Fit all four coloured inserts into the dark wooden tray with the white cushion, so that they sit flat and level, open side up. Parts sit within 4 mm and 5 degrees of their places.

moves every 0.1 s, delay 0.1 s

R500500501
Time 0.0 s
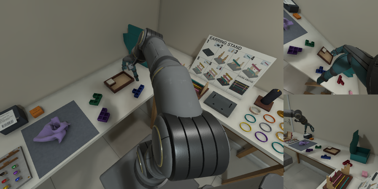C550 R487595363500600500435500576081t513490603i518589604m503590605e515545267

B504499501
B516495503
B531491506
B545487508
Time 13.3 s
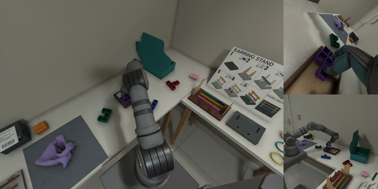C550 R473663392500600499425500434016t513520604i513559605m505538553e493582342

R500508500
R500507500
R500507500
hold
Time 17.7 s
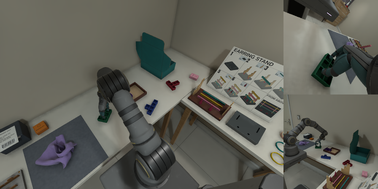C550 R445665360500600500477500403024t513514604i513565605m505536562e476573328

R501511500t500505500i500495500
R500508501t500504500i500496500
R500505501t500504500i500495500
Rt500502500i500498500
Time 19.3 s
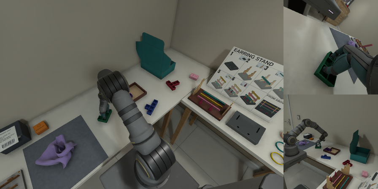C550 R445669360500600500477500403016t513519604i513559606m506536555e475575330

R500475500
R501469502500503500500t501513497i501487496m500501499
R502469504500508500500
R505477509500517500500
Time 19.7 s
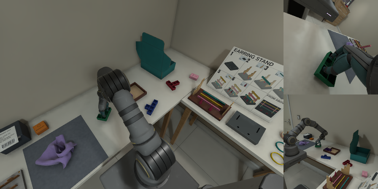C550 R445663360500600500477500403016t513519604i513559606m506537554e477572328

R508486514500527500500
R511494519500536500500
R513497521499542500500e514489499
R513498523500546501500e514488497
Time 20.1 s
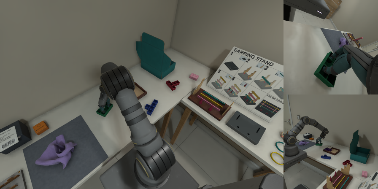C550 R447657363501600500454501411016t513519604i512559605m505537553e481568327

R513499524500547501500
R513499524500548501500
R514500524500548500500
R514500524500548500500
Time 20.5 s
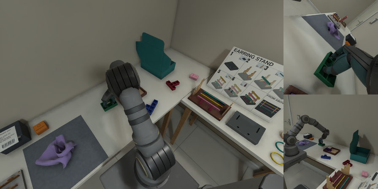C550 R451657371500600500416500445016t513519604i512559605m505537553e485564326

R514500524500547500500
R514500524500547500500
R513499523500547500500
R513499523500548500500
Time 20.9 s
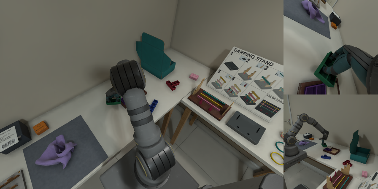C550 R455657378500600500400500495016t513519604i512559605m505537553e489560323

R513499523500548500500
R513500523500548500500e498492487
R514499524501547500500
R514500524501547499500
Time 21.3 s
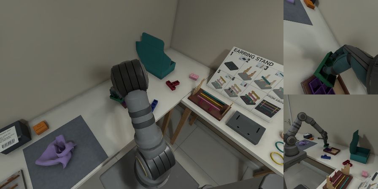C550 R459657386500600499412500547016t513519604i512559605m505537553e491557319

R514499524500547499500
R513500523500547500500
R513500523500548500500
R513501523500548500500
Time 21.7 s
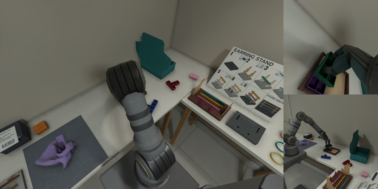C550 R464657393500600499447501585016t513519604i512559605m505537553e488556317

R513501524500548500500
R512498525501547499500
R511496526502547499500
R511494525502547498500
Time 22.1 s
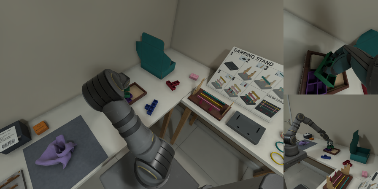C550 R468658400499600498497502600016t513519604i512559605m505537553e470564312

R511495524502548498500
R511498523501547498500t500514497i502486497e470575507
R511501521501544499500e486564518
R510505517501536499500
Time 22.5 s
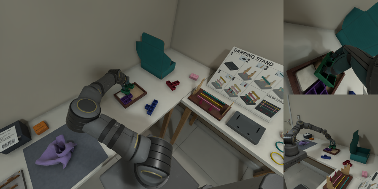C550 R472657408500600499547501588016t513519605i512559605m505537553e452588310

R508508512501527500500
R505508507501516500500
R503506504
R501503502500503500500
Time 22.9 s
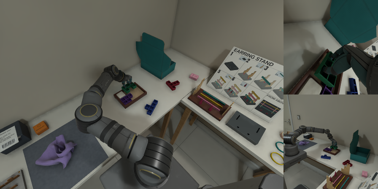C550 R475659413500600500574500568016t512519605i512559606m505537553e452601315

Rt500512497i502487496
hold
Rt501512497i502488497
Rt501514497i502487497
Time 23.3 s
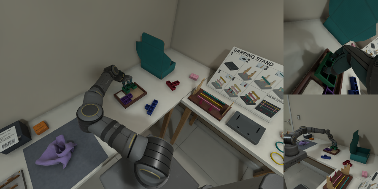C550 R475659413500600500576500566016t512519604i512558605m505537553e452602316

hold
hold
R500501501499501500500
R500503501
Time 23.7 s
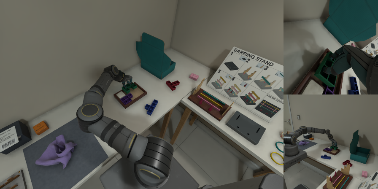C550 R475659413500600500575500566016t512519604i513559605m505537553e452602316

R500504501499502500500
R501505500
R500505500
R500506500
